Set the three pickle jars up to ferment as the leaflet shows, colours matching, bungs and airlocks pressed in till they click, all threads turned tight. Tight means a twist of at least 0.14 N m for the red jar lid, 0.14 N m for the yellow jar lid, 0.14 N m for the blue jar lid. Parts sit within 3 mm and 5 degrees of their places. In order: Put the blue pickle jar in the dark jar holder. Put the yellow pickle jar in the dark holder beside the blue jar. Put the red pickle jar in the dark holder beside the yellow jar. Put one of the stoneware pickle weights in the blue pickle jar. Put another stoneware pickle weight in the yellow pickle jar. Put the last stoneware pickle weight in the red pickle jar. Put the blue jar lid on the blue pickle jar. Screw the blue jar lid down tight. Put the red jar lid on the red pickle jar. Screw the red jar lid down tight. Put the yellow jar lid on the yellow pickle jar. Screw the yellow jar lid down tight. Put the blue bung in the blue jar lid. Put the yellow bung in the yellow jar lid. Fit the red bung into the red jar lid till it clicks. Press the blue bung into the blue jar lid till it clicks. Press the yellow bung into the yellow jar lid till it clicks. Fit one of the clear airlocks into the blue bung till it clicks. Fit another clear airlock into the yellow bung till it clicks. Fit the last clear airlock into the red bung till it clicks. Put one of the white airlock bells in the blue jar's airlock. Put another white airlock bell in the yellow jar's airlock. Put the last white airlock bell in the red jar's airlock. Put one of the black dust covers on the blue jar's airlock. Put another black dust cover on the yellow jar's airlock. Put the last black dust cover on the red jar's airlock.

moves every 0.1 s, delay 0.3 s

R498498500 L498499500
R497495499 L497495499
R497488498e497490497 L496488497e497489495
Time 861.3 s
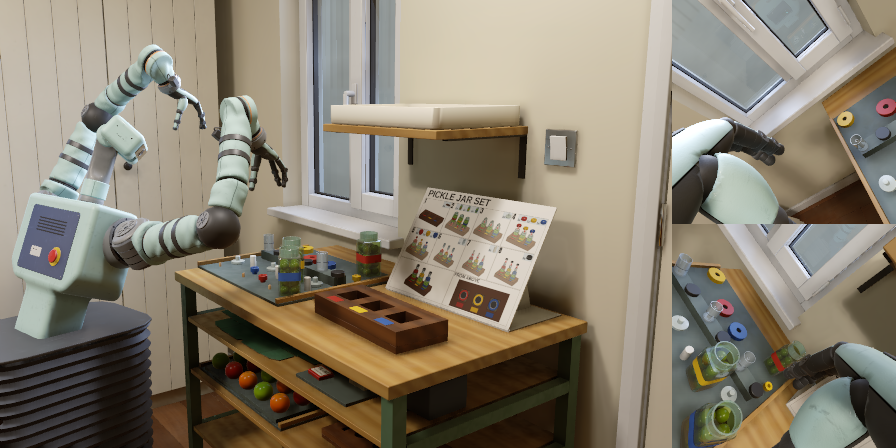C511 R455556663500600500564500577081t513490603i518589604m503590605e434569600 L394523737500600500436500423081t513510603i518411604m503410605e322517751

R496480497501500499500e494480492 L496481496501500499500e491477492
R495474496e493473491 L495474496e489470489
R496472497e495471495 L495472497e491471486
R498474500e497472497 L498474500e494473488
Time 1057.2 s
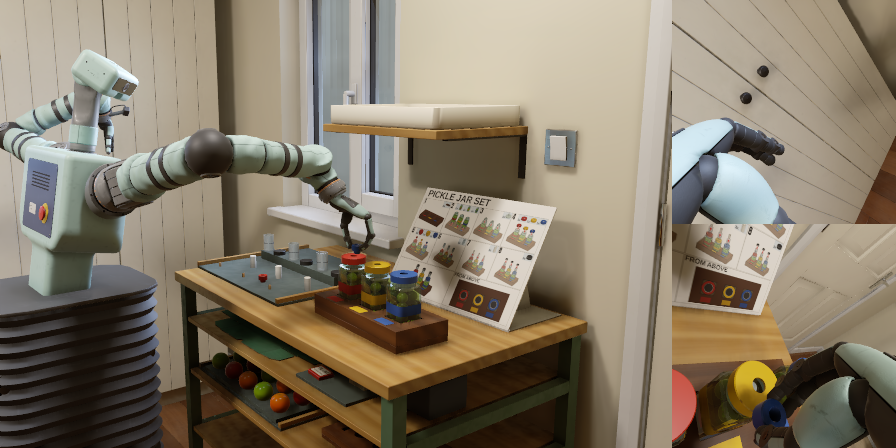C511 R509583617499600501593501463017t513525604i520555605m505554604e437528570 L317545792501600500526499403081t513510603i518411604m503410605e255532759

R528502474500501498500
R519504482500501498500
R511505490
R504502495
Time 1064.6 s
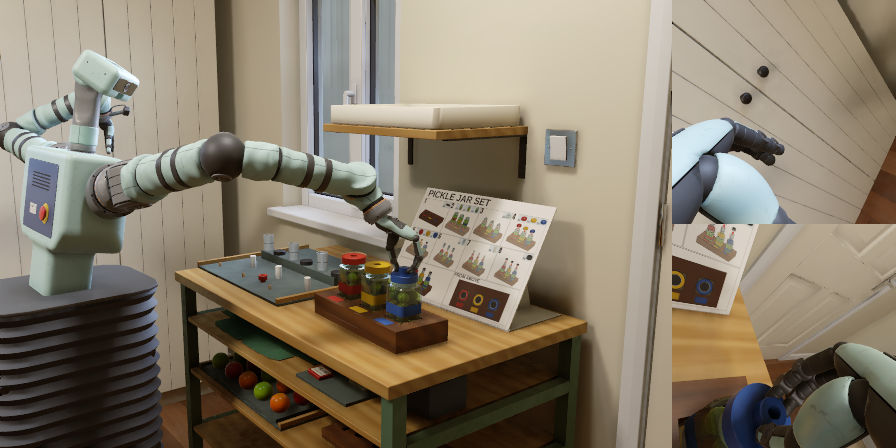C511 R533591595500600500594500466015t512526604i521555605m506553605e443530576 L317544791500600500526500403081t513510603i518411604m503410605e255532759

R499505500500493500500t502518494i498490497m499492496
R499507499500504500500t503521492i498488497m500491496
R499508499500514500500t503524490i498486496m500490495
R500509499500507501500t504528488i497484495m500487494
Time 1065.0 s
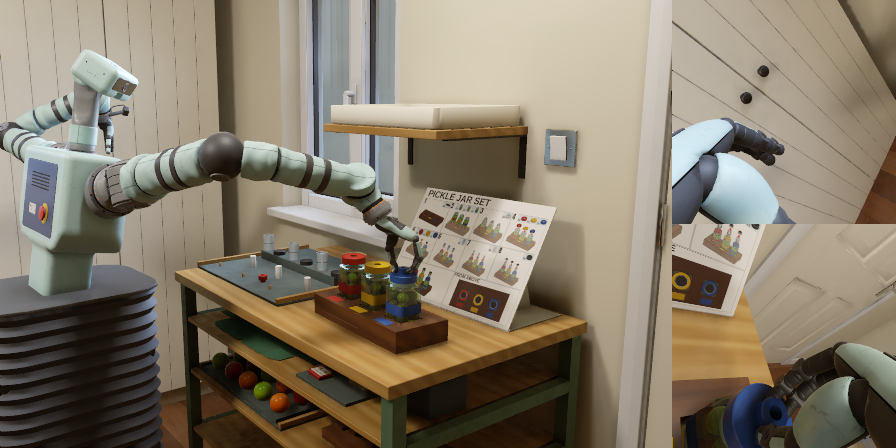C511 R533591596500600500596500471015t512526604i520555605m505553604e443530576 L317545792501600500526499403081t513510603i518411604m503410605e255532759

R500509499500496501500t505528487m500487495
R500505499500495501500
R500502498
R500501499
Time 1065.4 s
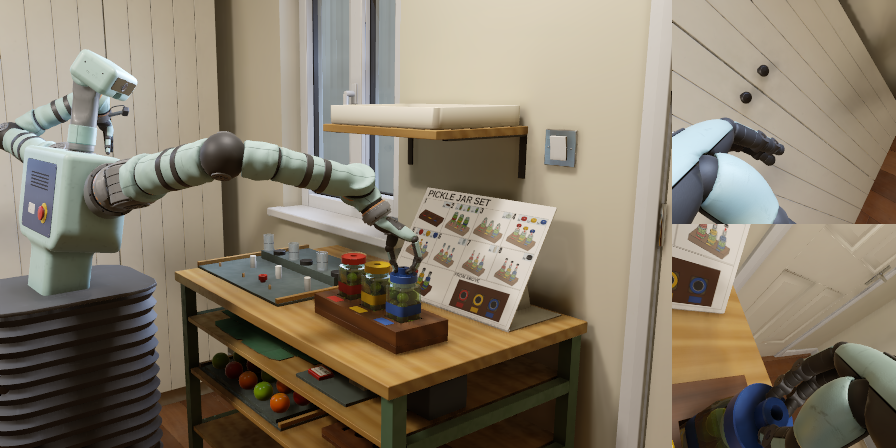C511 R533591596501600500593499463015t511527604i520555605m505553604e444530577 L316545792501600499526499403081t513510603i518411604m503410605e255532759

Rt504526489i498485495m499488495
Rt504521492i498488496m499491496
hold
Rt503515495i499491498m500494498
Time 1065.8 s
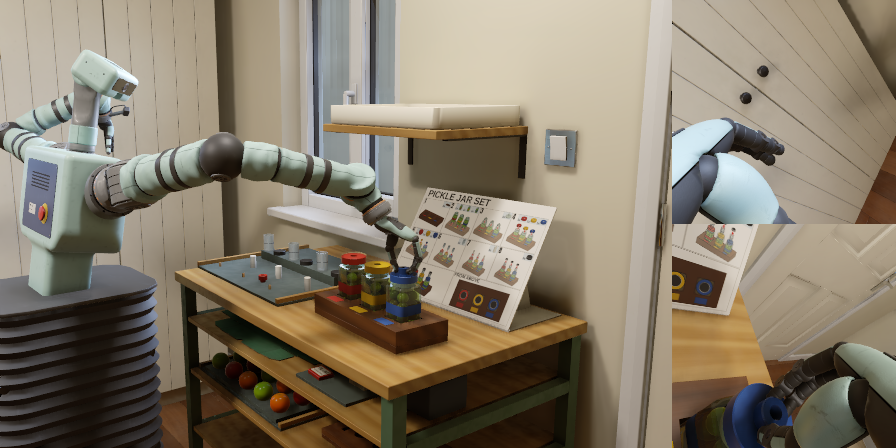C511 R533591596501600500594499466015t511527604i520555605m505553605e443530576 L317545792500600500526499403081t513510603i518411604m503410605e255532759

Rt501505498i500497499m500498499
Rt500499500i500501500m500501500
Ri500501500m500501500
Rt500499500i500502500m500502500
Rt500498500i500503500m500502500
Rt500493500i500507500m500506500
Rt501491500i499508500m501507500
Rt501490501i499509501m501505501
Rt502492501
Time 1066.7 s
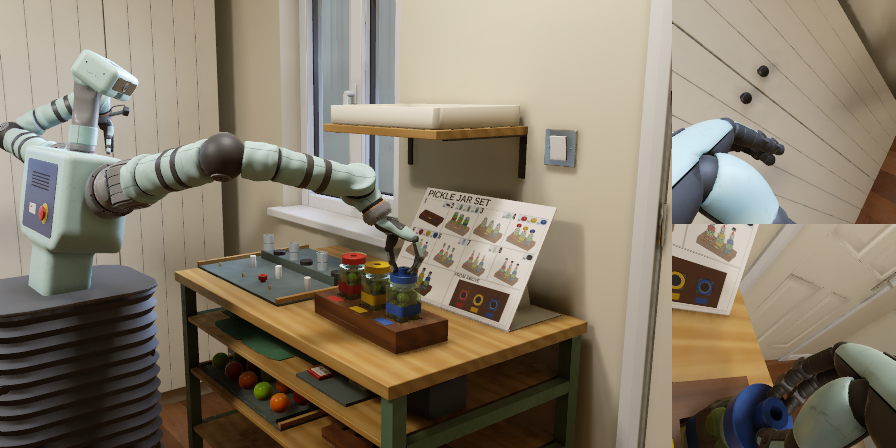C511 R533591596501600500594500466020t511524604i521557605m505556604e443530576 L317545792501600500526499403081t513510603i518411604m503410605e255532759

R499499499t502491500i500508500m500503500
R499493500t501493500i500508500m500503500
R499486504499499501500t500499500
R496482515t499503500i500497500
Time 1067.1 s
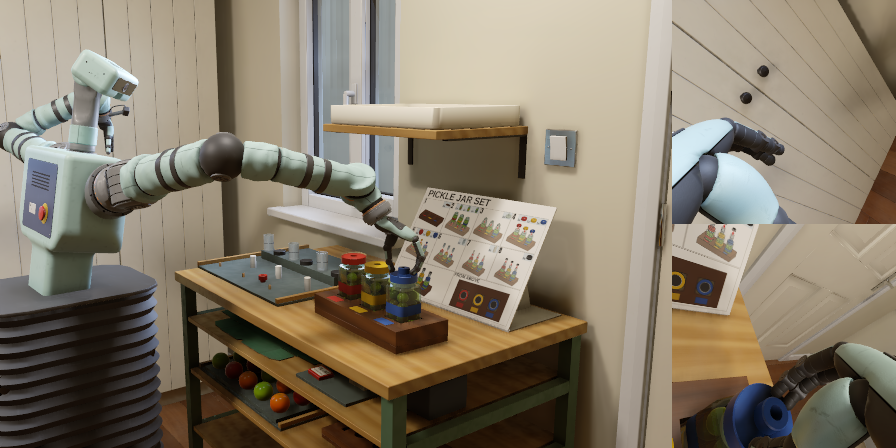C511 R533591596501600500594500466035t513515604i520564605m506562605e443530576 L317545792501600500526499403081t513510603i518411604m503410605e255532759

R492483529500497500500i500494500
R489489544500493500500
R488496554500490500500
R487500560501486500500
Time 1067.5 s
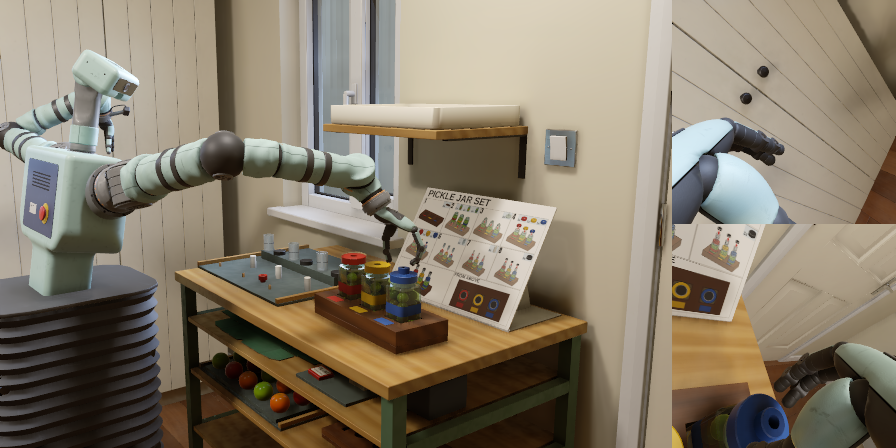C511 R532586600500600500594500467041t513513604i520568605m506564605e443529576 L317544791500600500526500403081t513510603i518411604m503410605e255532759

R486503562501481500500e511497518
R486505562500478500500e511497520
R486505561500477500500e513500523
R486505561501476501500e513501525
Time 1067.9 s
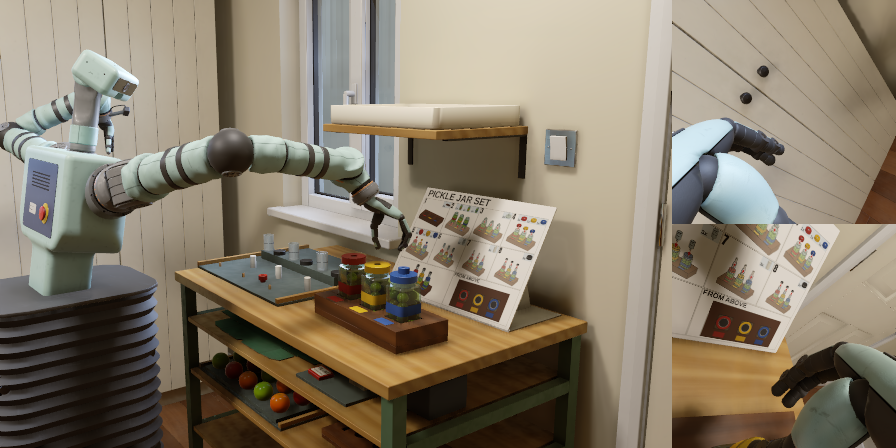C511 R527585625500600500599500485038t513514604i520565605m506564605e446528581 L317545792500600500526499403081t513510603i518411604m503410605e255532759

R486505562501474501500
R486505562501474500500
R486506562501475500500
R486509561501477500500
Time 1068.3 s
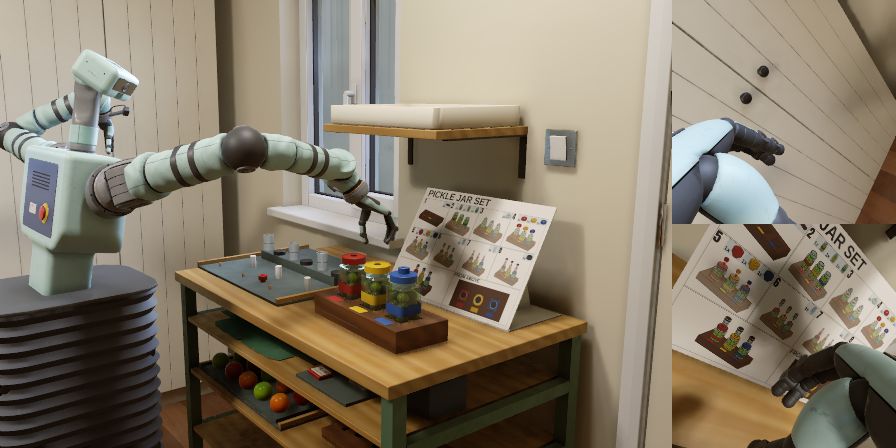C511 R521588653499600499598501522038t513514604i520565605m506564605e451528591 L317545792500600500526499403081t513510603i518411604m503410605e255532759

R487514559501479500500
R488523554501482500500
R490532547501486500500
R493537532501491499500
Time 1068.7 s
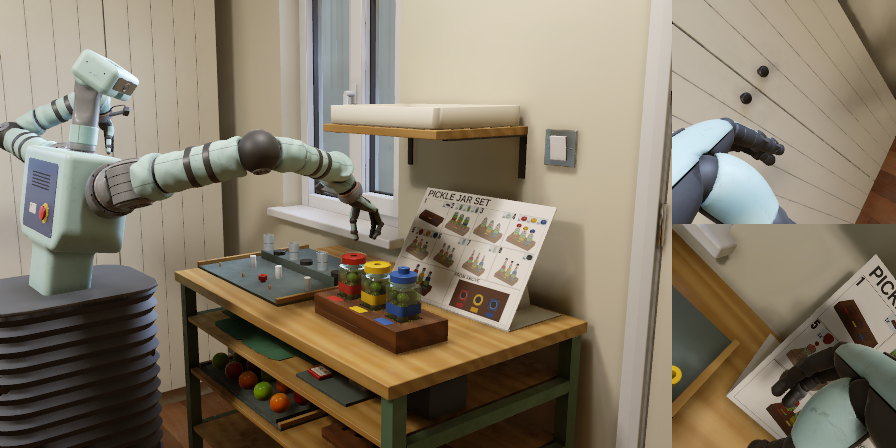C511 R515592681500600499583501556038t513514604i520565605m506564605e457530605 L317545792500600500526499403081t513510603i518411604m503410605e255532759

R496537518501494499500
R498530507
R499521501
R499510499
